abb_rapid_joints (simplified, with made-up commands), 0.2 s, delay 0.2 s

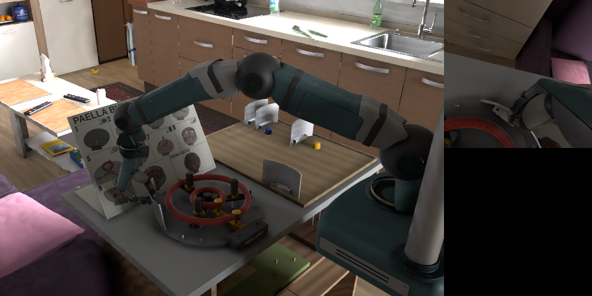R joints -26 63 57 60 -32, 609 263 78, -32 -51 -80, 42 68 -60, 2, tips 15 37 124, 21 53 124, 5 54 124. Torso joints 653. Base. Camera -238 819 751, 63 -62 -46, -70 -72 1
MoveAbsJ [-26.1,62.9,57.1,60.0,-31.8], v10, fine, tool0;
g_MoveTo 1.9;
Set_thumb [15.5,36.8,124.0];
Set_index [21.0,53.2,124.5];
Set_middle [4.9,54.3,124.2];
Set_torso [653.4];
Set_base [0.0,0.0,0.0];

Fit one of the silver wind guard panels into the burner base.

MoveAbsJ [-26.1,63.1,56.8,60.3,-31.8], v10, fine, tool0;
g_MoveTo 28.3;
Set_thumb [15.3,22.9,124.0];
Set_index [20.9,69.9,125.4];
Set_middle [4.9,68.1,125.1];
Set_base [0.1,0.0,0.0];
